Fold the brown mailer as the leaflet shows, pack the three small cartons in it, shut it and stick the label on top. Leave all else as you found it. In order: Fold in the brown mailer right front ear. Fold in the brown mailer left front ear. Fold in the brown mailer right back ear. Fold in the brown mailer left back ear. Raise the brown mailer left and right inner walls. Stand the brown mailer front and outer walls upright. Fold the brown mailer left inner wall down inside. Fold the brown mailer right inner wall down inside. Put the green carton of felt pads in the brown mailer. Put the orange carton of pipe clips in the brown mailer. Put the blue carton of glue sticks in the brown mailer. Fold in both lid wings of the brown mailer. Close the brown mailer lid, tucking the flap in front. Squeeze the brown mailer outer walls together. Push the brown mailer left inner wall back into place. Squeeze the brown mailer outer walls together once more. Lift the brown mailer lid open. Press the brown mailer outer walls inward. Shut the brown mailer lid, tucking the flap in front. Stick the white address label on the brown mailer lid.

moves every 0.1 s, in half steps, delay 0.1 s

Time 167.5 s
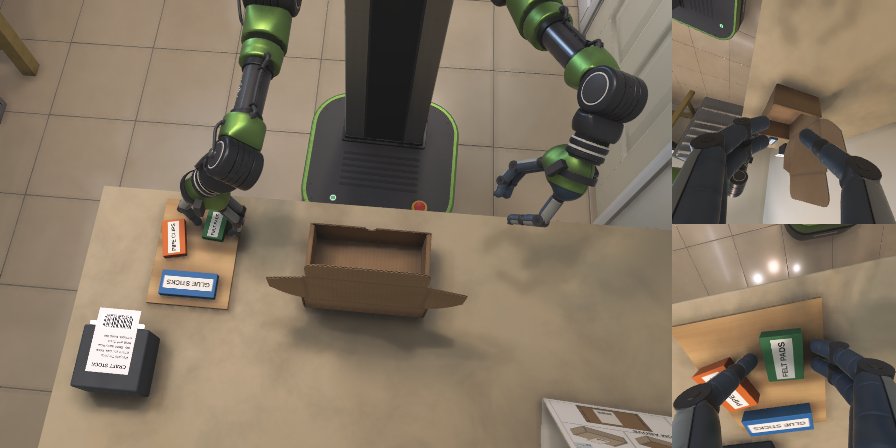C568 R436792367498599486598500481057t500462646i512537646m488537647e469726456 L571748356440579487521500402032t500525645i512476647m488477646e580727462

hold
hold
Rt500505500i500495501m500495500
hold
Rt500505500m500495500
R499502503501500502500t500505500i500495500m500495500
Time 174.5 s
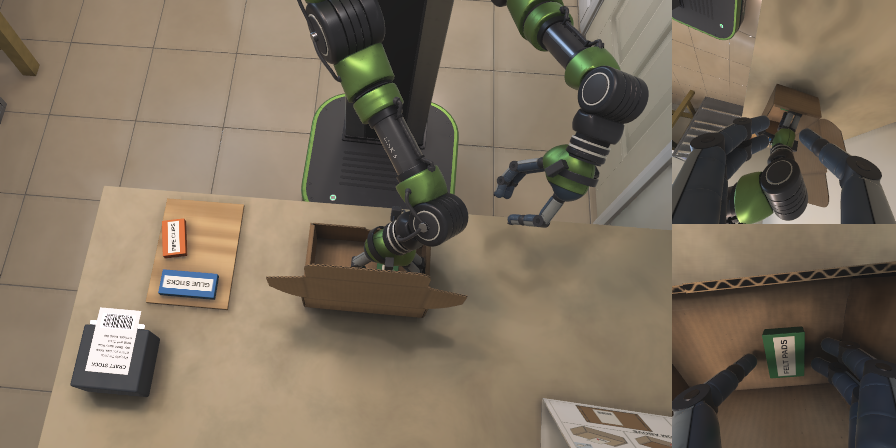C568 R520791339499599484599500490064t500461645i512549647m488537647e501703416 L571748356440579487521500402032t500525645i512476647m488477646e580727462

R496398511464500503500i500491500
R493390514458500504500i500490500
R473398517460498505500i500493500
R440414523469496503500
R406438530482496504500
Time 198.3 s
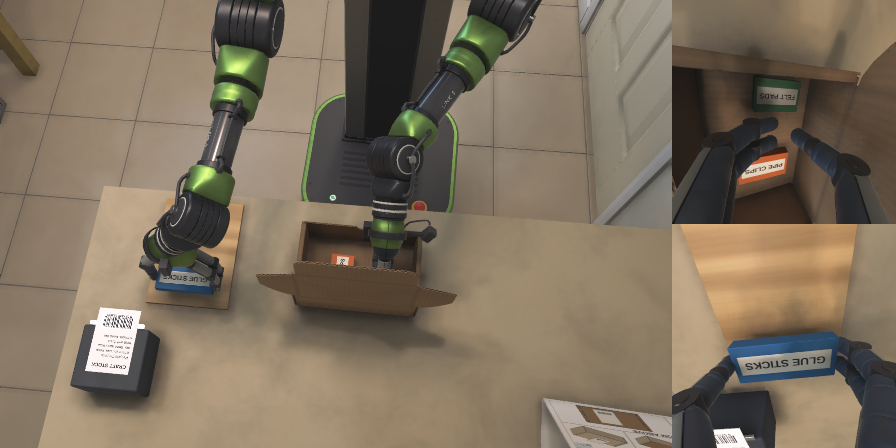C568 R426783337499599485599500490103t500441645i512560646m488561646e463716428 L518782338495593463491463408020t500519645i512482647m488483647e573726444

R577406535489500500500 L563392513509496520500i500498500m500497500
R602430537486500502500 L577398505513494525500
R621458535483500501500 L590408494516492530500
R630476531483500501500 L598414488518492536500
R633488523483500501500 L601420485519492537500
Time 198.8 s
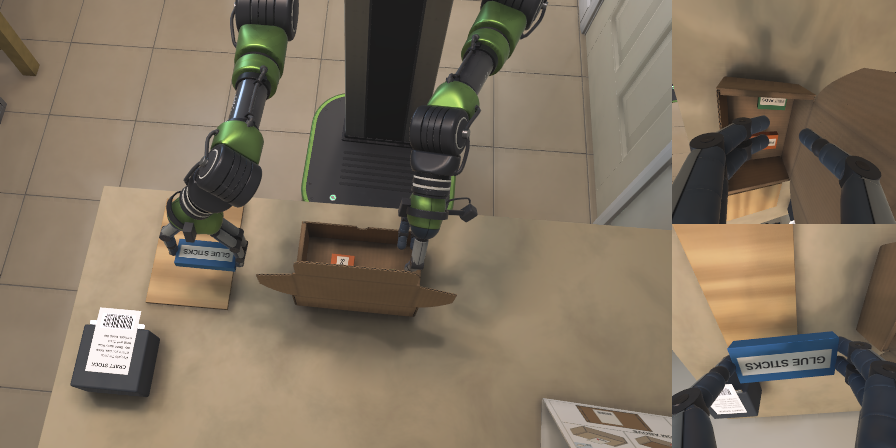C568 R442765343497597477599500490103t500441645i512560646m488561647e469722440 L530761340483594470499469405032t500525646i512476647m488476647e578727450

R636494515483500501500 L600422479520492539500
R636498504483500501500 L592426469520492539500
R637502497485500500500 L579430455520492539500
R636502491485500500500 L555440438521492537500
R637504486485500500500 L537448422520492535500
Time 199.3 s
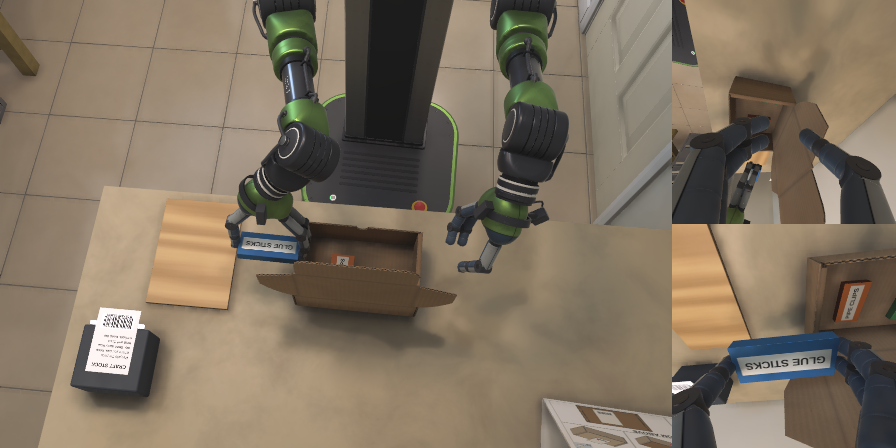C568 R470764345495593465599501489103t500441645i512560646m488561647e476724448 L550745334458589482512485402032t500525646i512476647m488476647e580726443

R636504484485500500500 L520458418517492532500
R633506483487500500500 L508466426514492526500
R631514484 L503478453508494518500
R625526485499500498500
R595548487514500498500
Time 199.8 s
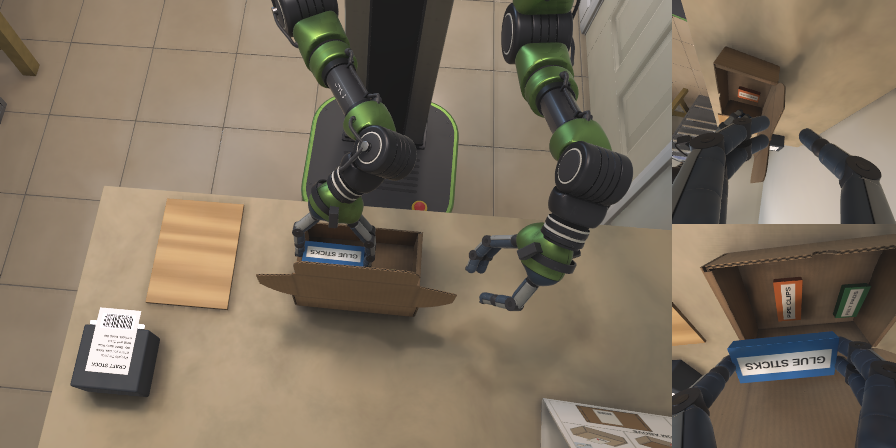C568 R498766341494590456599501489103t500441645i512560646m488561647e485722443 L554737319441580489518500402032t500525646i512476647m488476647e582721424

R559568491529500496500 L498496501500500500500
R528580494537500494500
R509580496539500493500
R499570498532500494500
R497558499524500496500
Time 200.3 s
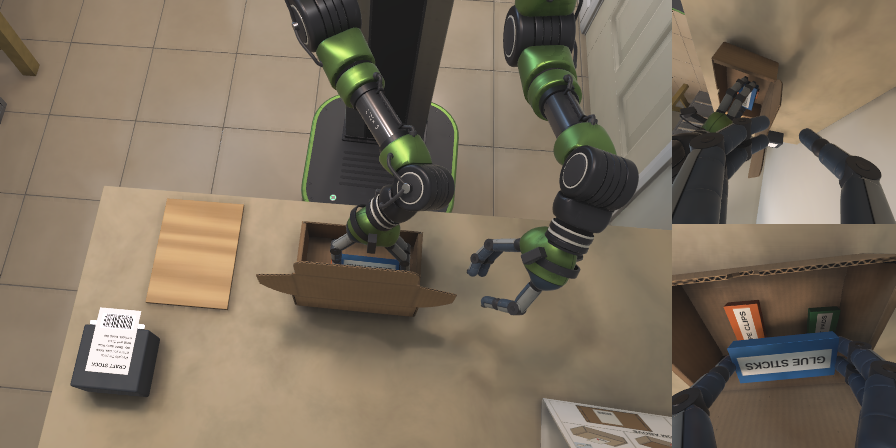C568 R512780339496596473599501489103t500441645i512560646m488561647e493714429 L554736318439579490519501402032t500525646i512476647m488476647e582721423

R498544501516500497500
R499532503513498499500
R497518503
R499508503
hold
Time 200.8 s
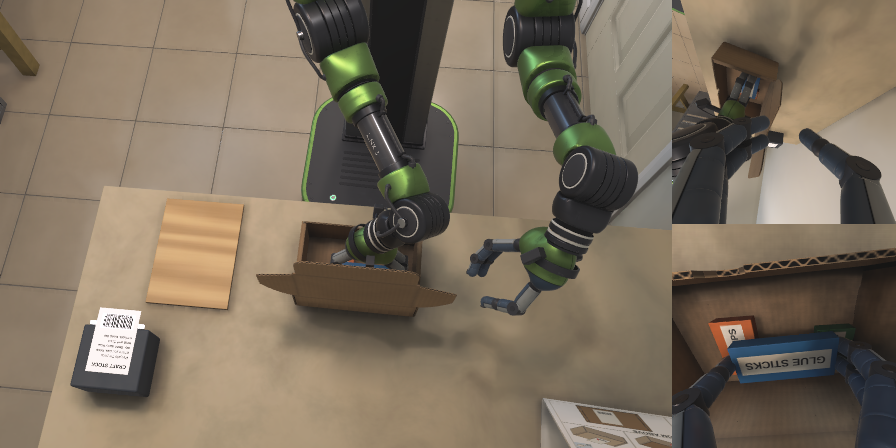C568 R512789339498599486599500489103t500441645i512560646m488561647e496708420 L554736318440579490519501402032t500525646i512476647m488476647e582721423

hold
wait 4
L496498502
hold
hold
hold
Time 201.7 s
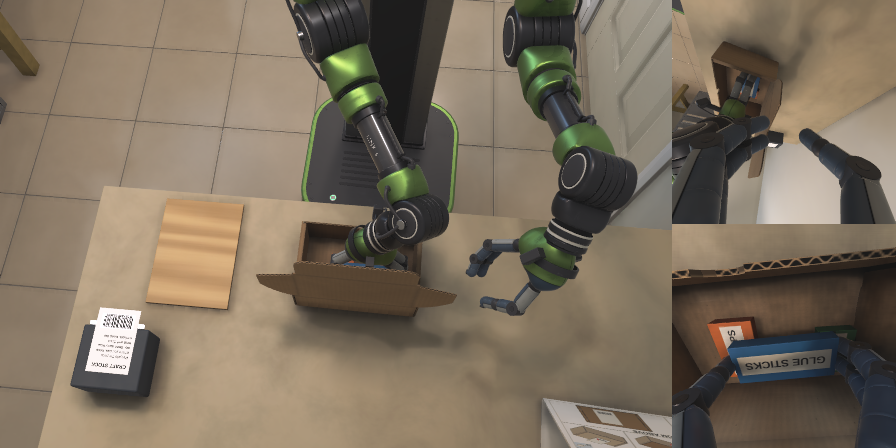C568 R512790339499599486599500490103t500441645i512560646m488561647e496708420 L554736318440579490519501402032t500525646i512476647m488476647e582721423

Rt500511502i500491501m500490502
Rt500504501i500497501m500497501
Rt500499500i500501500m500501500
Rt500498500i500502500m500502500
Rt500497500i500503500m500503500
Rt500496500i500504500m500504500
Rt500494500i500506500
Rt500496500i500505500
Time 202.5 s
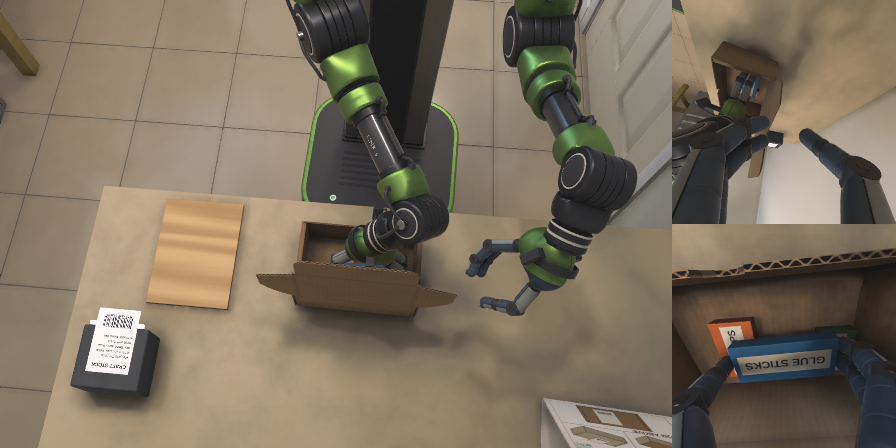C568 R512790339498599486599500490111t500436645i512564646m488564647e496708420 L554736318440579490519501402032t500525646i512476647m488476647e582721423

hold
Ri500499500
R497496503i500497500
R497482503494500501500
R497462503487500501500
R498440505478500501500
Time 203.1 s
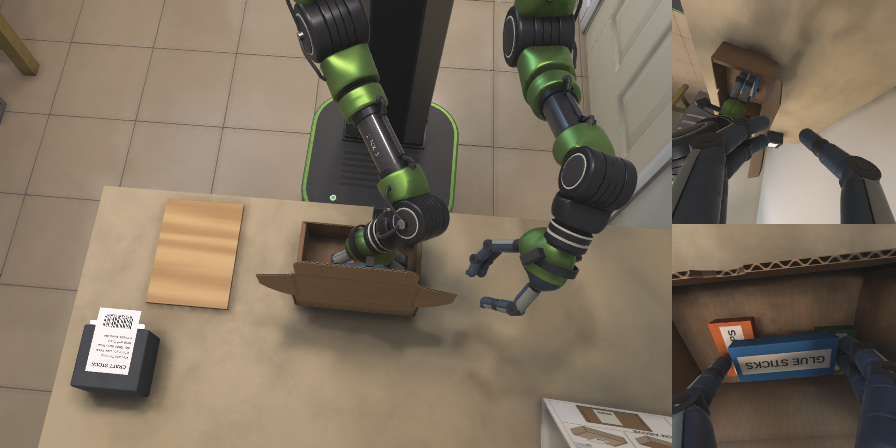C568 R512789339498599485599500490116t500432645i512566646m488566647e495710422 L554736318440579490519501402032t500525646i512476647m488476647e582721423

R499424507470500502500
R498418510464502503500
R498420510462502504500
R499442507472500502500
hold
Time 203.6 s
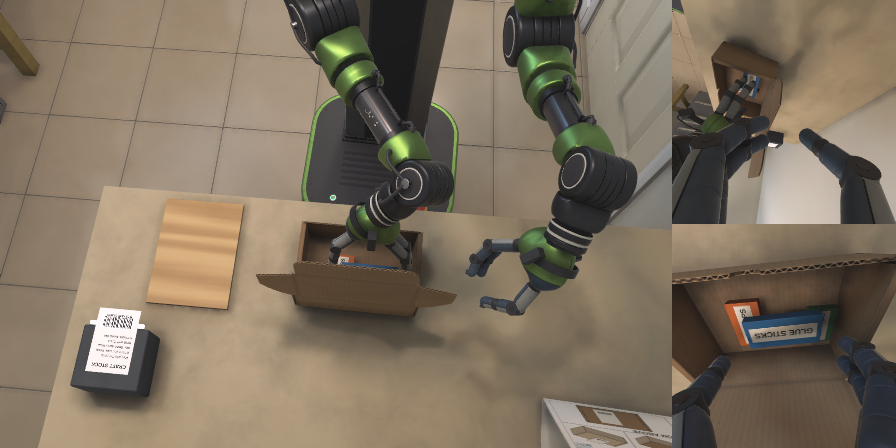C568 R512773339496593463599500489116t500432645i512566646m488566647e491718436 L554736318439579490519501402032t500525646i512476647m488476647e582721423

R499488503494500501500
hold
L499498503
hold
R487488506499492498500t500509500i500491500m500492500
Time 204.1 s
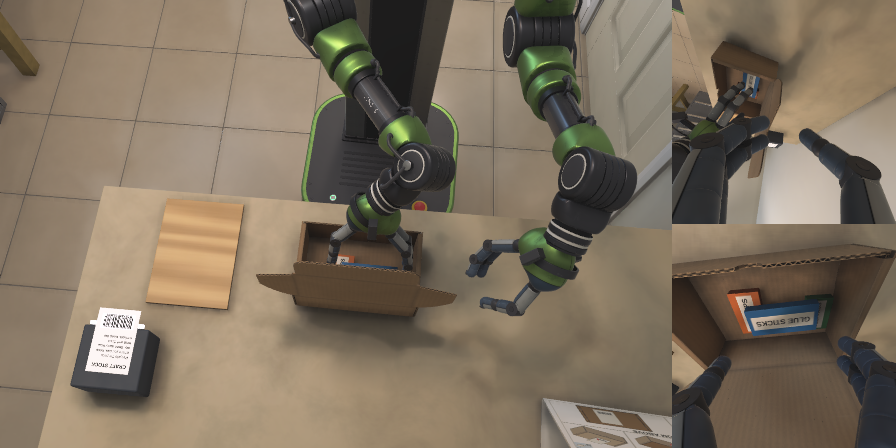C568 R512771339496591459599500489116t500432645i512566646m488566647e491718437 L554736318440579490519501402032t500525646i512476647m488476647e582721423

R467472515497480497500t500513500i500487500m500488500
R445456525494466496500t500512500i500487500m500488500
R431448531492460497500t500512500i500487500m500488500
R424444530491456495500t500513500i500487500m500488500
R422444527491454495500t500512500i500487500m500488500
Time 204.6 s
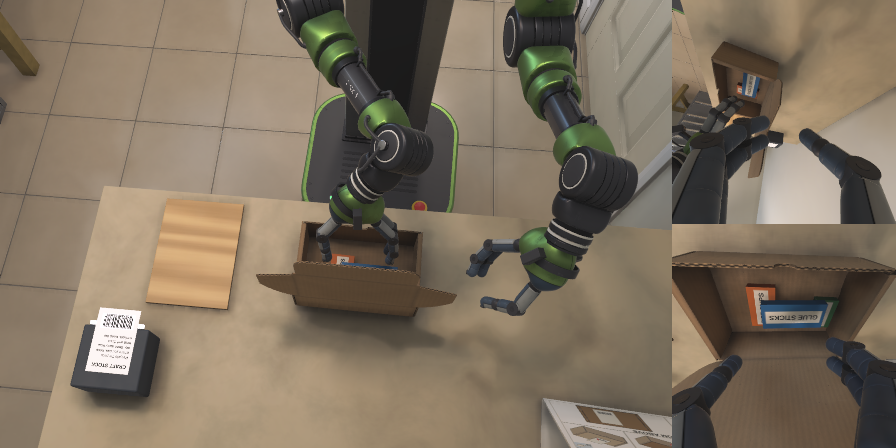C568 R505765342504590457600498505088t500446645i512551646m488553647e484723445 L554736318439579490519501402032t500525646i512476647m488476647e582721423

R418448522489454496500t500512500i500488500m500488500
R415450517489454496500t500512500i500488500m500488500
R414454513489456496500t500512500i500488500m500488500
R412456509491456495500t500512500i500488500m500488500
R411456507491456495500t500504500i500499500m500496500
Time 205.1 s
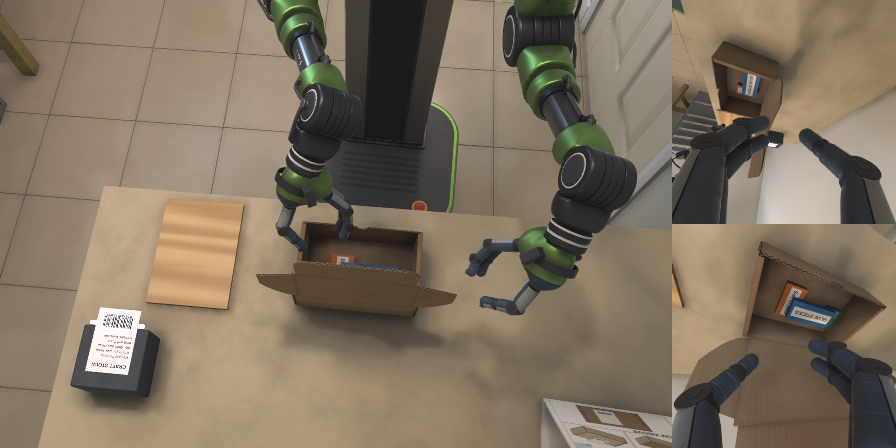C568 R488755346522587456593495537051t500465645i512533646m488535647e475726459 L554736318439579490519501402032t500525646i512476647m488476647e582721423

R408458506489454496500t500505499i500497499m500496499
R411458503489454496500t500503500i500497500m500496500
R414460499489454496500t500504500m500495500
R420462488491454495500m500496500
R428464471491454495500t500505499i500497499m500497499
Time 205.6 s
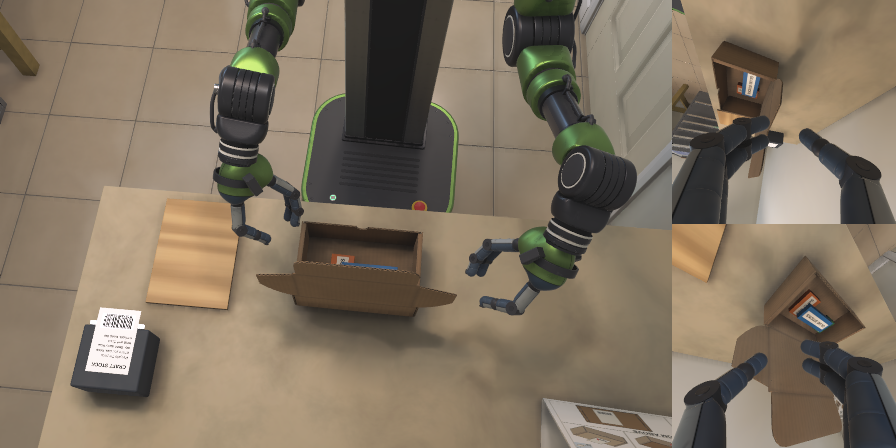C568 R471746347539583461575495566035t500474645i512526646m488526647e471727462 L554736318440579490519501402032t500525646i512476647m488476647e582721423

R443470447491454495500t500501500i500499500m500499500 L492508501
R460478422489454496500t500504499i500497499m500497499 L479524503
R487498414492460497500t500498501i500500501m500500501 L465542505500502500500
R516526425492468497500 L455558507
R535546447495480498500 L451560509
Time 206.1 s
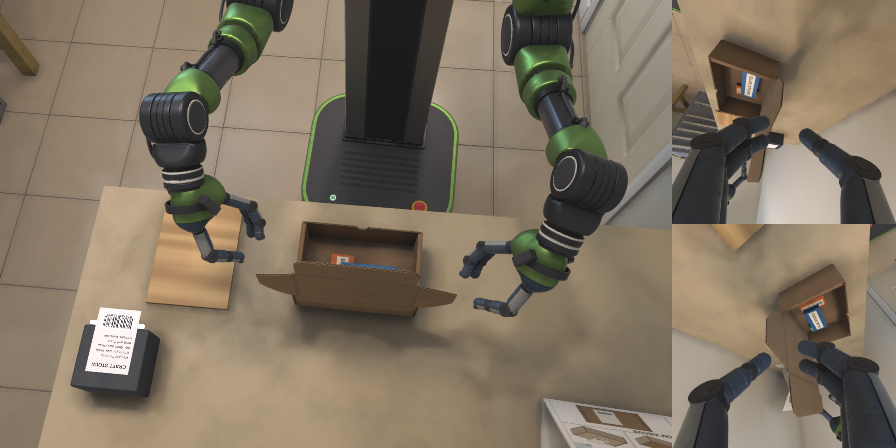C568 R460741335553580472550498587029t500477645i512523646m488523646e464723445 L551740318440579490518501402032t500525646i512476647m488476647e582721424

R544554471t500499500 L456556509
R542548490 L462546508
R534542498 L471538509
R526530499 L479528507
hold
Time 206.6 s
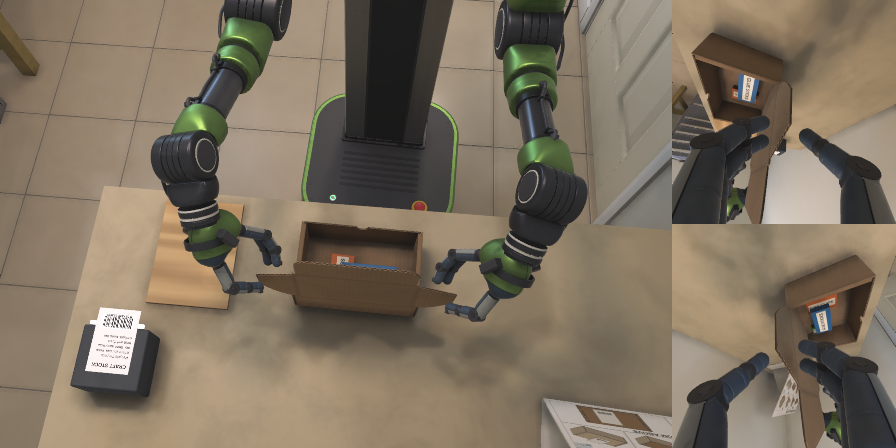C568 R467751328556579475542499591032t500475645i512524647m488524647e464722441 L542751319440579490518501402032t500525646i512476647m488476647e579722427

L494506501498500501500
L498500501
hold
hold
hold
hold
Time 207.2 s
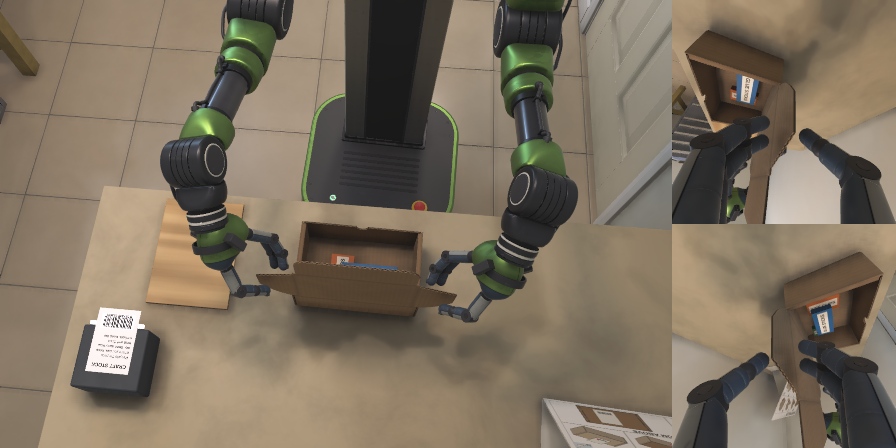C568 R469753328556579475542499591032t500475645i512524647m488524647e465722441 L540753319439579490518501402032t500525646i512476647m488476647e579723428

L501498502
L503498501
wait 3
Rt500504500i500495500m500495500 Lt500496500i500504500m500504500
Rt500505500m500494500 Lt500495500i500505500m500505500
Rt500505500i500494500m500494500 Lt500495500i500505500m500505500
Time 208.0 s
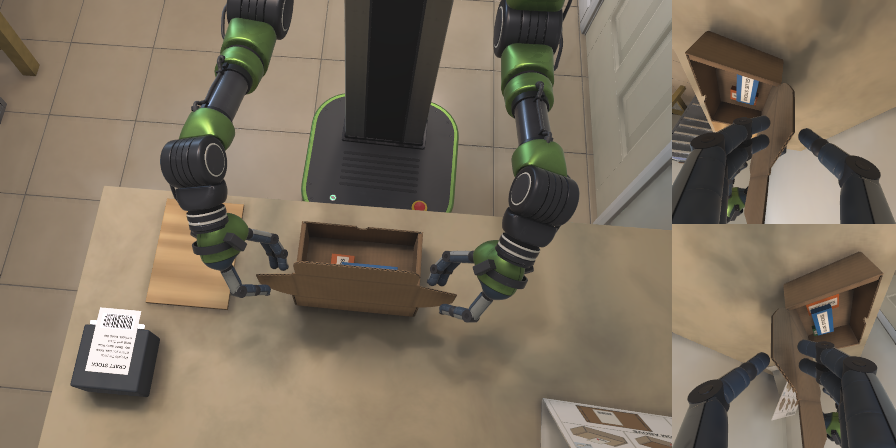C568 R469753328556579475542499591028t500477645i512522647m488522647e465722441 L541753319439579490518501402029t500524646i512478647m488478647e579723428

Rt500505500i500494500m500494500 Lt500495500i500505500m500505500
Rt500505500i500494500m500494500 Lt500495500i500505500m500505500
Rt500505500i500494500m500494500 Lt500495500i500505500m500505500
Rt500505500i500494500m500494500 Lt500495500i500505500m500505500
Rt500505500i500494500m500494500 Lt500495500i500505500m500505500
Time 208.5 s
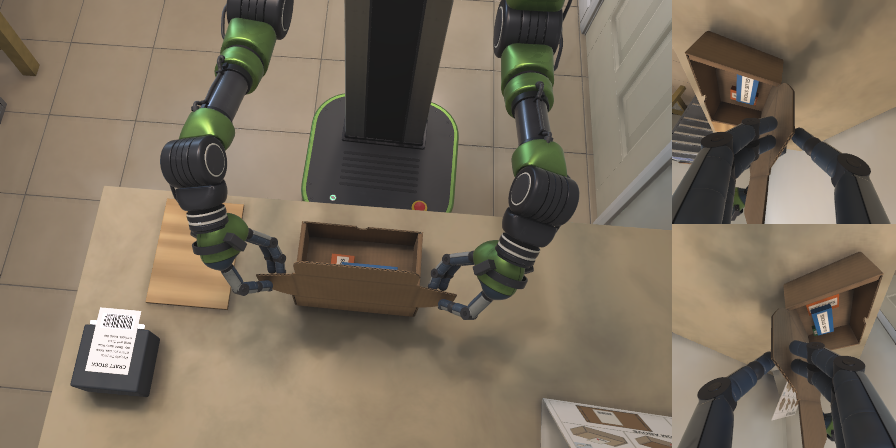C568 R469753328556579475542499591012t500484645i512513647m488513647e465722441 L541753319439579490518501402014t500516646i512485647m488485647e579723428

Rt500505500i500494500m500494500 Lt500495500i500505500m500505500
Rt500505500i500494499m500493499 Lt500495500i500505500m500506500
Rt500502499i500498499m500497498 Lt500495500i500506500m500506500
Rt500508496i500495497m500492496 Lt500499500i500506500m500501500
Rt500513493i500492496m500488494 Lt500496498i500502499m500504498
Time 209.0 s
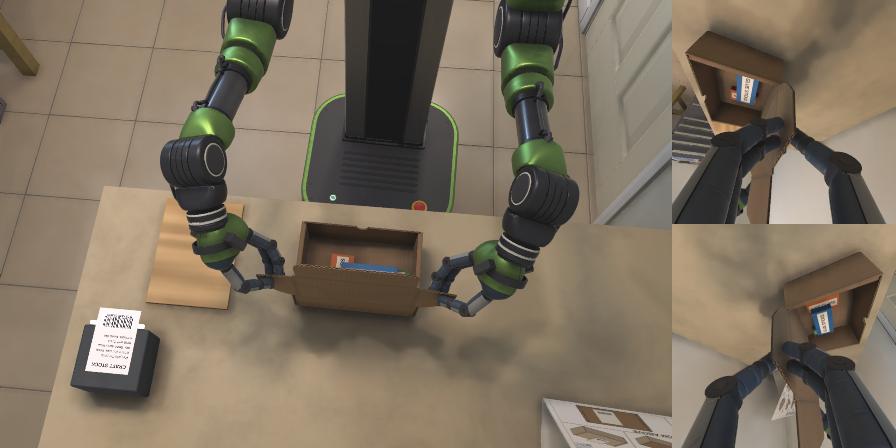C568 R469753328556579475542499591002t500489646i512506646m488509647e465722441 L541753319439579490518501402002t500510646i512492647m488490648e579723428

Rt500514493i500491496m500487494 Lt500490495i500505497m500509496
Ri500491496m500486494 Lt500485492i500509495m500514494
Lt500485492i500510494m500514493
Li500510495m500514493
Rt500513494
